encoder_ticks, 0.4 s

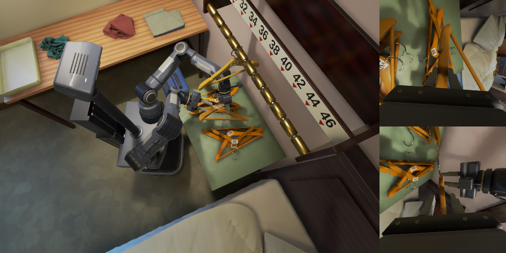R joints -42 54 29 103 75 -92 -2, 446 117 995, 92 -19 -33, 38 59 72, 38. L joints 43 63 83 87 122 -64 45, 567 118 947, 22 -59 -78, 7 -79 61, 27. Torso joints 452. Base. Camera 391 -331 1966, -5 32 -95, 100 3 -4
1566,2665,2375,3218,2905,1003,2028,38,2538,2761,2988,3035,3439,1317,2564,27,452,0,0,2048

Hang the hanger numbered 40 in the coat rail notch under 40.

1594,2676,2353,3205,2869,1040,2027,0,2539,2761,2990,3035,3441,1316,2564,0,452,0,0,2048
